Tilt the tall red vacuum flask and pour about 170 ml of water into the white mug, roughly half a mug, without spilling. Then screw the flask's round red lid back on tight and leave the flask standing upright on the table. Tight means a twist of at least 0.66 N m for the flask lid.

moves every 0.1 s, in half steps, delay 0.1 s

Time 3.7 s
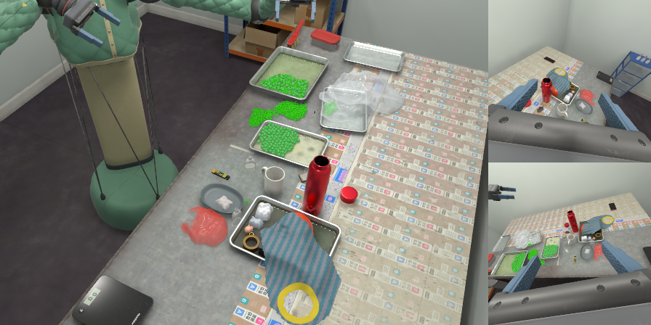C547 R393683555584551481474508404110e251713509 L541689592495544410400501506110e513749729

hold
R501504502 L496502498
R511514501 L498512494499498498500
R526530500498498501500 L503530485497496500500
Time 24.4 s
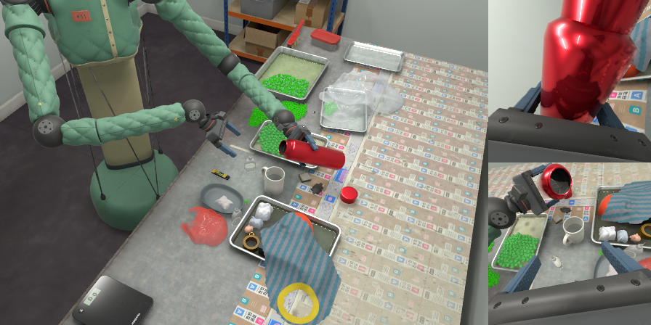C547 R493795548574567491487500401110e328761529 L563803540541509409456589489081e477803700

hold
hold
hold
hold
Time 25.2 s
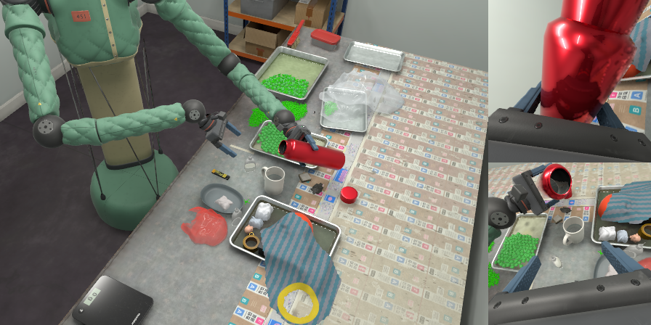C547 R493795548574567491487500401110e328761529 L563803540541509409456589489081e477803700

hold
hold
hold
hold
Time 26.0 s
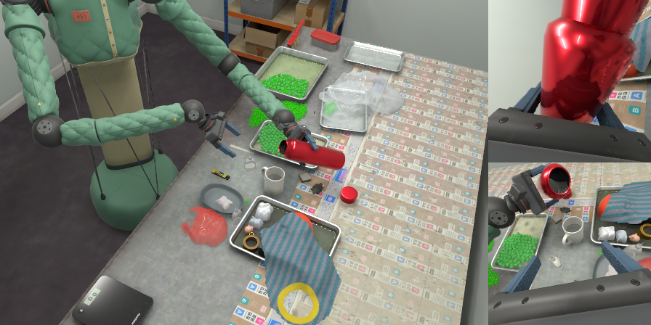C547 R492795547574566490487500401110e327761528 L563803540541510409454588489081e477803700

R450500461497504490500 L501474502496502517500
R434500448496506485500 L501466502495502522500
R424500438493506482500e413532498 L496464498494502528500
R417502433495508481500e406538505 L484458487494504531500
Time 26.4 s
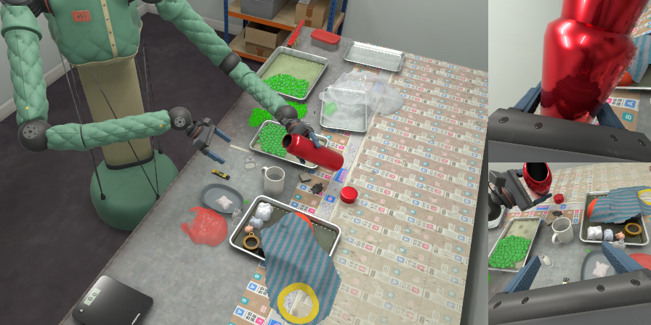C547 R479796536580558485483498402110e309767527 L564798540537514408437577486081e479802699

R413502432495508481500e405534508 L467456478494506531500
R413502432495508481500e405532510 L448452468494510531500
R413502429494508479500e409530515 L433448459494514531500
R415502430494508479500e410530519 L425446453496516529500
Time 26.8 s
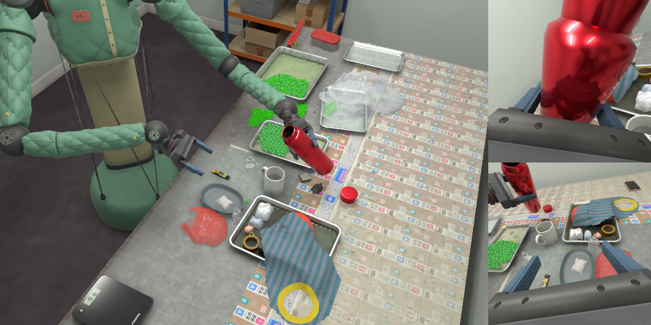C547 R461797521586546478477497403110e287774529 L555790533527518405419557488081e478803694

R413502429494508479500e414528524 L418446451497516531500
R415502430495508481500e419528527 L415448450497514528500
R413502432495508481500 L413452450496516527500
R411502429494508479500 L409458445496516524500
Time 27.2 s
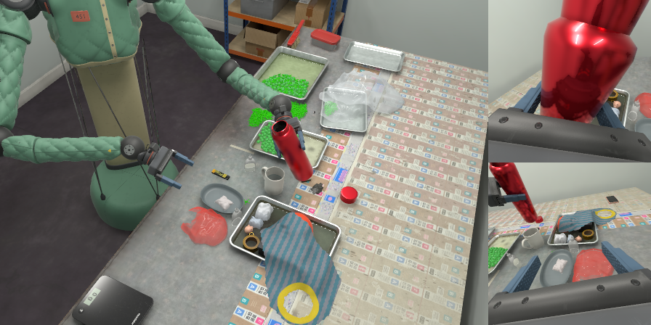C547 R446798508590534472472497404110e272778533 L540781524513521403408539496081e478804687

R412500430494508479500 L410468444500516518500e491508438
R410502429495508478500 L403478442501516514500e485510435
R413502432495508478500 L402486441500516510500e485508440
R413502432495510481500 L401490442501516507500
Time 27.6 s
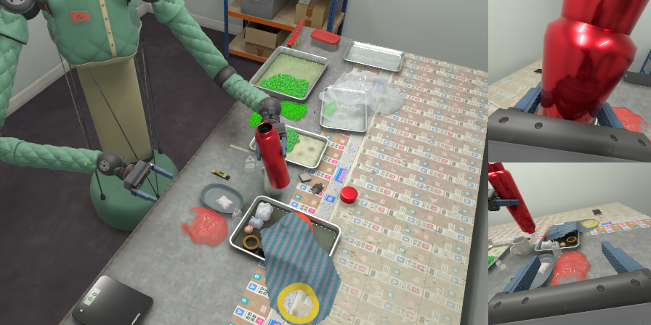C547 R425799490592518465465498406110e252785543 L518777510498522402403524508081e474807674

R418500435493510482500 L401492442501516507500
R428500443495508484500 L402494443504516507500
R439500454496506485500 L399494440504518507500
R458498467497504490500 L399494440502518506500e474506431
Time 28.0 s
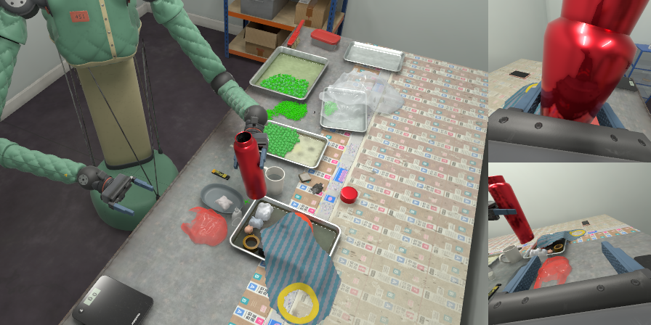C547 R411800479591507460460499408110e245789550 L500777499486523404403518518081e472807666

R475498482498502494500 L402494443501516507500e469506430
R486496493 L401494442502516509500
L401492442504516507500
R498496501 L399492443502516506500
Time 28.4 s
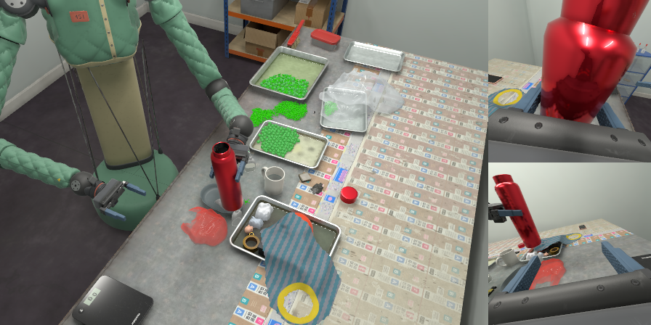C547 R406800475591504459459500409110e242791553 L480777486473523406405512530081e467808654

L399494443501516507500e465500425
L399494443502516509500
L402492443504516507500
L407500447502516506500
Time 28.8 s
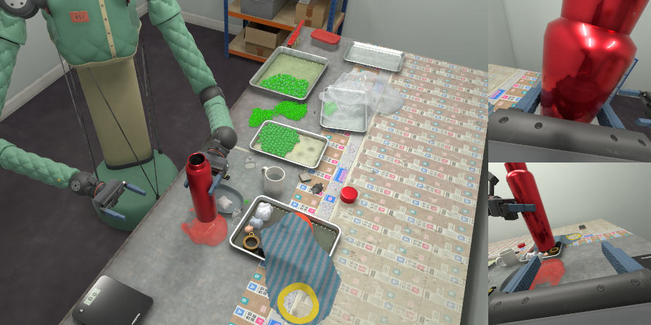C547 R407800475591504459459500409110e242791553 L459776473461523411409506541081e461808641

L413510450502514506500
L423528457501510504500e450500445
L433544462501506504500e446504456
L446564469500504503500
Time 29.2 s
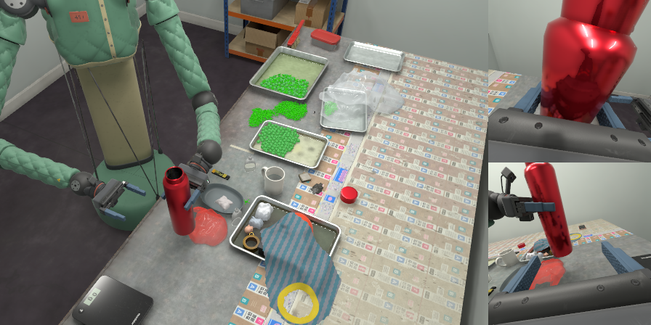C547 R406800475591504459459500409110e242791553 L440783461452522415413501550081e451808628

L461574478
L473580486
L484574493
L493562498e474506490
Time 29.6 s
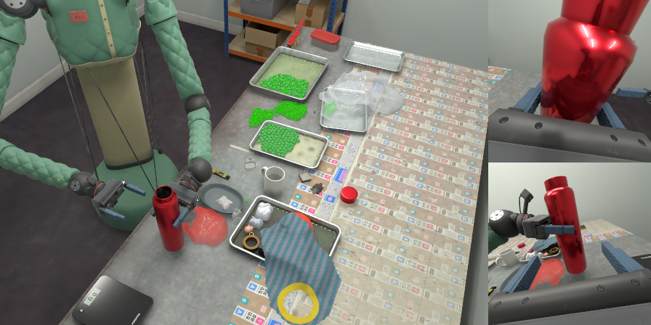C547 R406800475591504459459500409110e242791553 L433797457451521416414501551081e446810627

L498548501
L500532503
L501520504
L501510504
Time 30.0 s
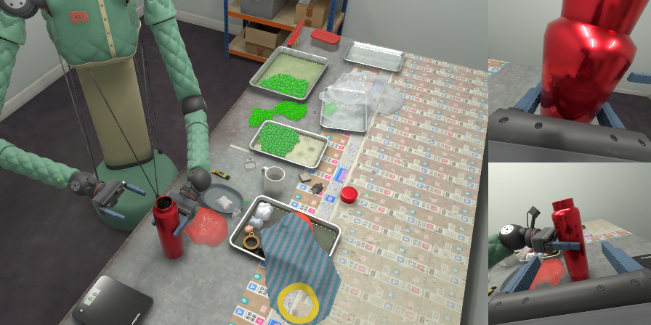C547 R406800475591504459459500409110e242791553 L432808456451522416414501550081e442812627

L501502504501500502500
hold
L500498503
hold
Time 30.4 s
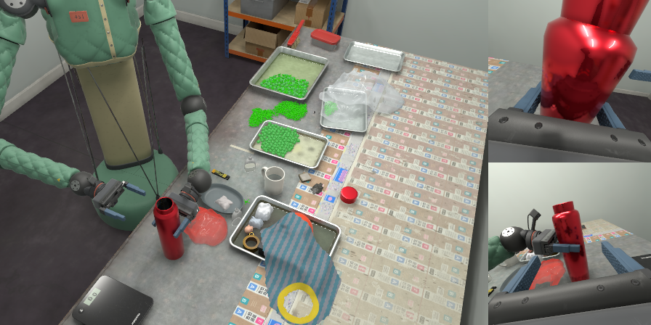C547 R406800475591504459459500409110e242791553 L432809456451521416414500550081e441812628

hold
hold
hold
R503498503
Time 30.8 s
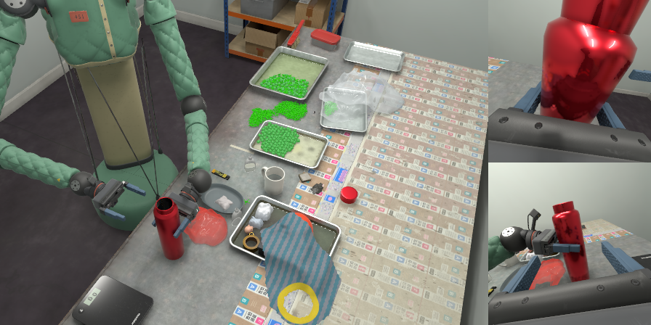C547 R406800475591504459459500409110e243791553 L433809456451521416414500550081e441812628

hold
hold
hold
L500498503500500500508
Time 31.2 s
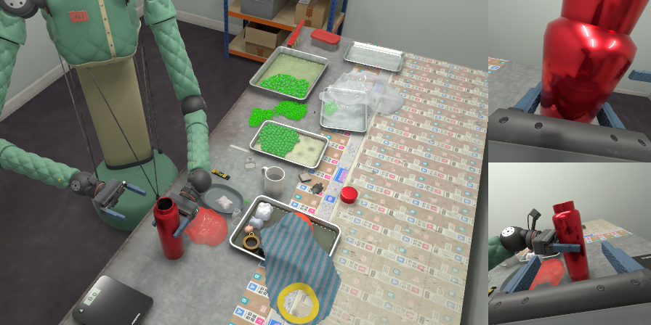C547 R407800475591504459459500409110e243791553 L433809456451521416414500550081e441812628

hold
L498500501500500503510
L498500501500500503508
hold
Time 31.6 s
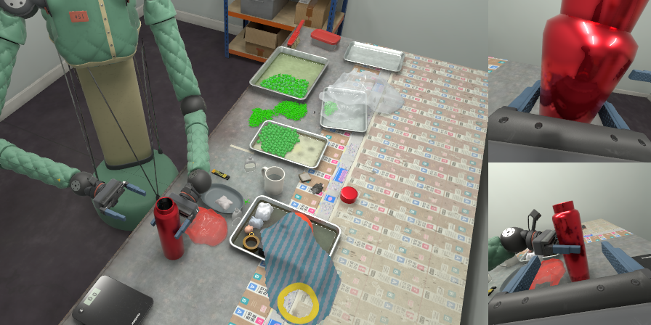C547 R407800475591504459459500409110e243791553 L432810456451521416414499550090e441812627

hold
L504494507500500500511
L510490515
L518484529500500500517
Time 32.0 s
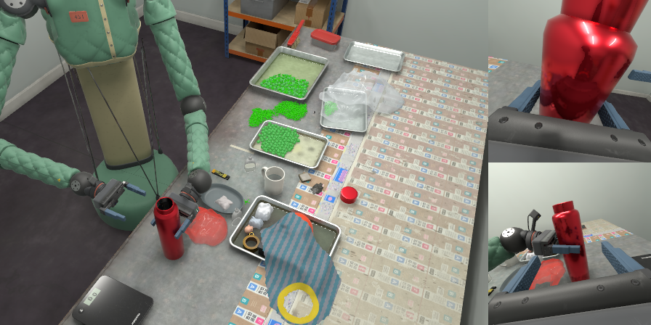C547 R407800475591504459459500409110e243791553 L433809457451521416414499550099e441812628

L525478544
L538472559
R503496503 L553468568503496500500e532504546
R510496500 L569468568507490499500e536502548
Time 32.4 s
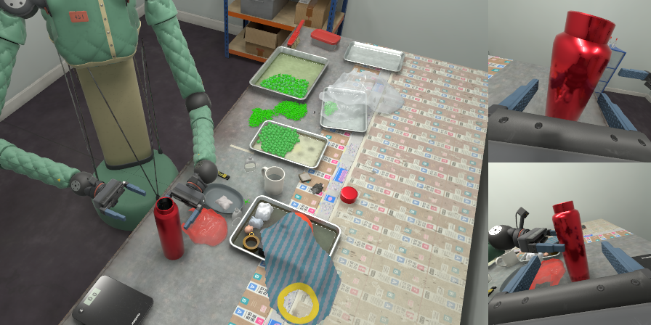C547 R407800475591504459459500409110e243791553 L439805466451521415413499550107e446813635

R521498494 L579472559510484497500e541496541
R539500484 L595478549516478495500e543492534
R561500473 L603482540519474495500e538488521
R582500464 L606484535522470495496e533488512
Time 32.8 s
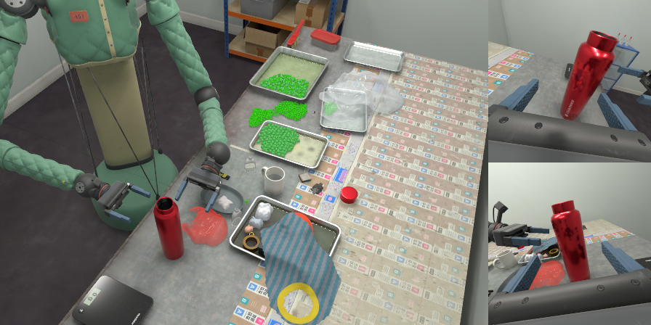C547 R413800473591503459459500409110e247791551 L457800478463531412408497538107e455813647

R592500458500502500500 L610486534522468495500e529486507
R594500460 L608488533522468495494e526486500
R588496462 L609486535523470494500e526484494
R573496469 L607488536522470495500e525484490
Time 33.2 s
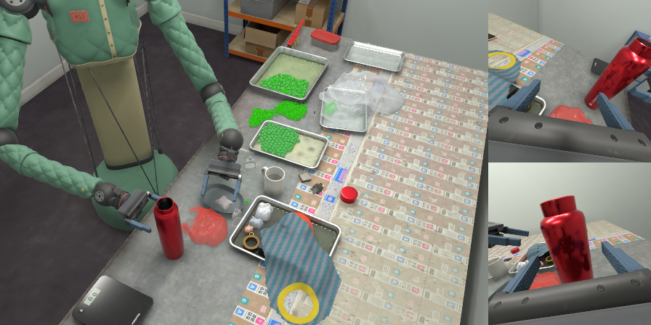C547 R434801463591503459459500409110e271790543 L483798486487547413401496513101e462810651

R555498476 L609490538523468497500e527482488
R534500485500500500495 L609494538523470499500e528480487
R516496492 L609496538521470501500e530478483
R504496499502500499479 L609502538521472504500e529476482
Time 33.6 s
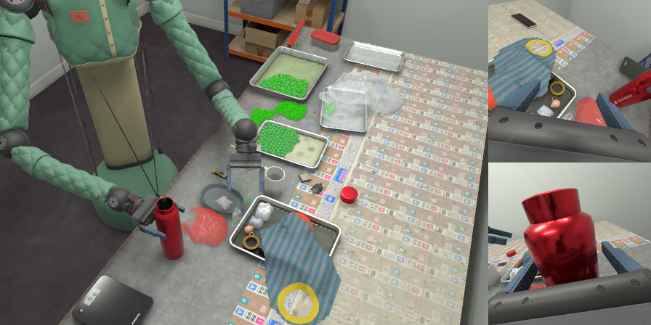C547 R443801459591503459459500409105e280788541 L503797492503559420400496494101e467808651

L610506539521470504500e532474479
R498496501500500500468 L607504539519472505500e533472478
L607506539519472505500e534470475
R497496500500500500490 L610504539521472506500e536466471
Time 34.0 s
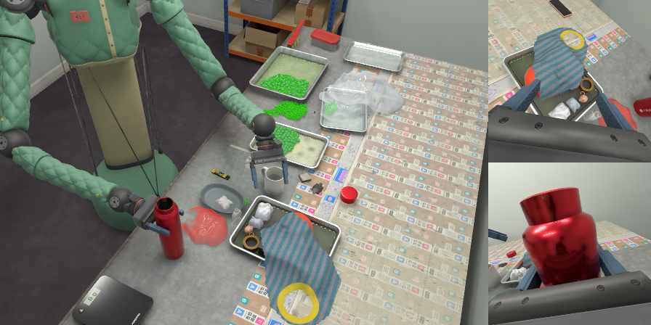C547 R444801459591504459459500409081e281787540 L530799501518572433405495470101e475802649

R496496501500500500490 L608504541521470506500e554452481
R497496503500500500490 L608506541519470505500e573438492
L607510542519472505500e582428503
L601516541517474505500e577428502
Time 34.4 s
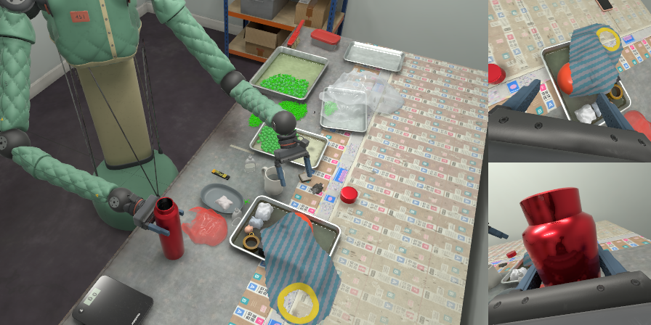C547 R443801459591503459459500409081e281788540 L553802509526582448413497451101e489791650

L603522540514476504500e564434496
L597532537509478505500e541450484
L596538535507478505500e537452482
R497496500 L593544535507478505500e528456474
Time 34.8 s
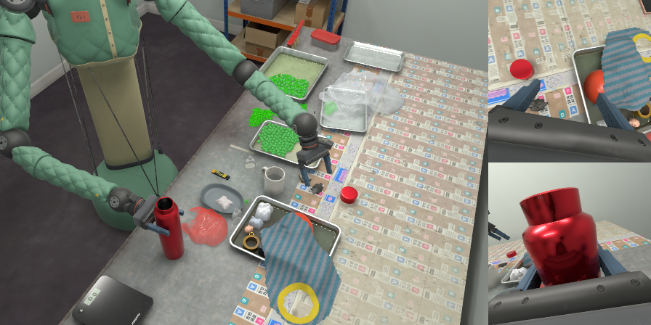C547 R443801459591503459459500409081e281788540 L574809517531586460423498436101e500779651

L597542537505478503500e517466460
L590544535505478503500e514462455
L588544534504478505500e519454451
L582538531504482505500
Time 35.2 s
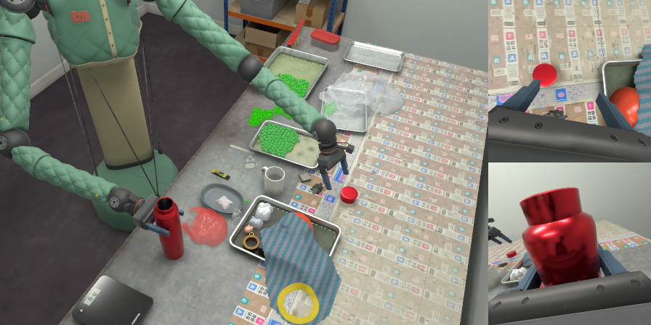C547 R443801459591504459459501409081e281787540 L595819524533589469434498425101e505771647

L568532527505484503500
L546522519504488502500e506464444
L530512514503492500500e506466457
L519502510e504474463
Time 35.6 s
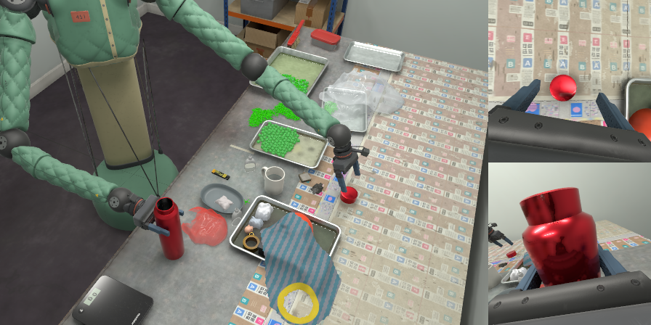C547 R443801459591504459459501409081e281787540 L606826528534591474441499419101e507766642

L505498506500498500500e498484466
hold
L496496501
hold
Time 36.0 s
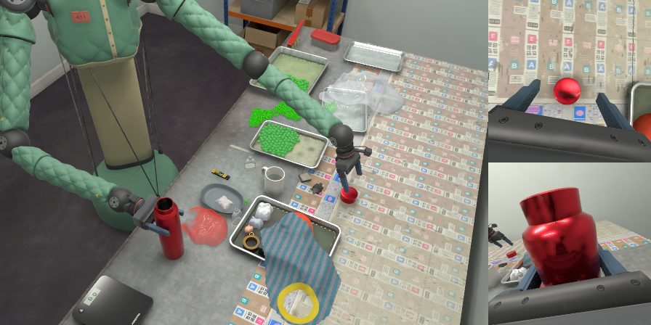C547 R443801459591504459459501409081e281787540 L608826528534591475442499419101e509764641

L496502501499500498496
L496518501
L496542501500500500491
L494564499
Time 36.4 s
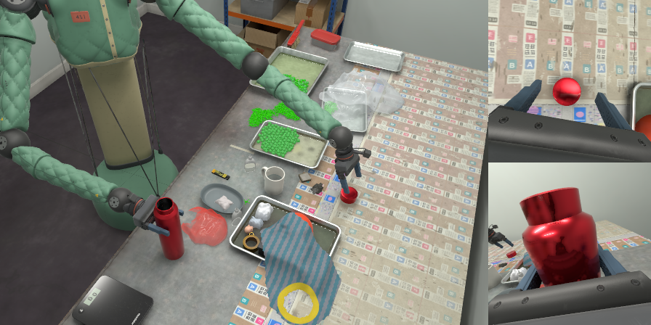C547 R443801459591504459459501409081e281787540 L608831528534590474442499419092e507765639

L494570502502502499500
L494562502
L495542504
L495522504
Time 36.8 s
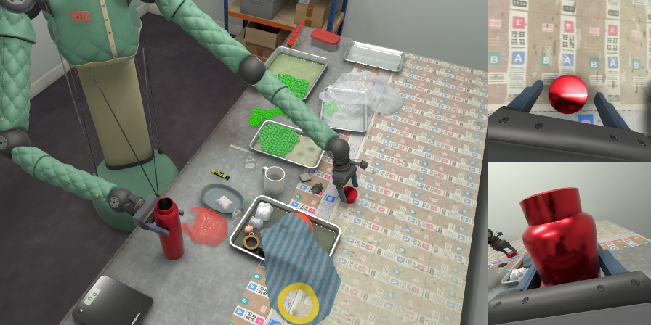C547 R443801459591504459459501409081e281787540 L607845528534591475441500419092e504766634

L495506504
hold
hold
L497494503500498500460
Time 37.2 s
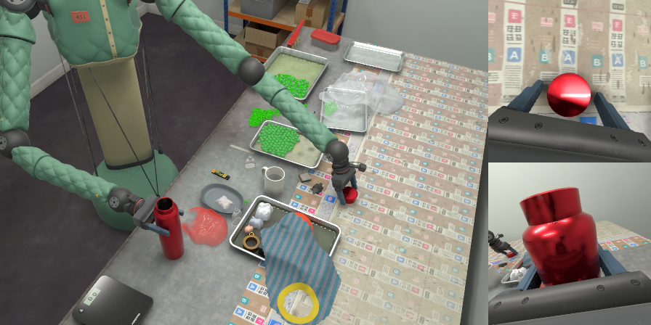C547 R443801459591504459459501409081e281787540 L607847528534590475441500419092e504766633

L497494503500498500460
L495494504500500500460
L497494505500500500460
L498494504499500498490
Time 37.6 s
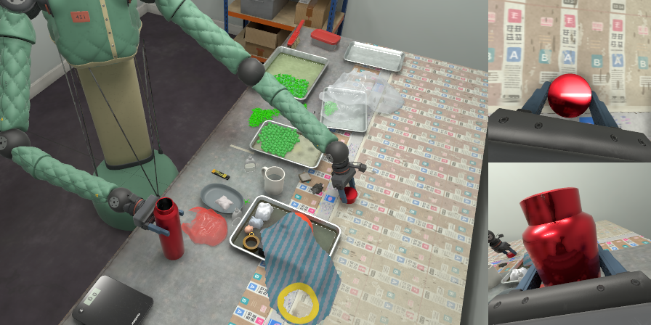C547 R443801459591504459459501409081e281787540 L607847528534591475441500419066e504766633

L497494503499500498490
L495494504500500500490
hold
hold
